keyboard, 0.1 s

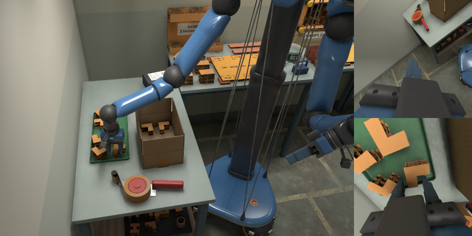R -253 1000 899, 1 100 0, 100 -1 -1, 45. L 392 711 619, -76 65 -4, 41 52 75, 0. Base. Camera 1048, 2 66 75, 100 -3 0

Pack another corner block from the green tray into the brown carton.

R> f2 w1
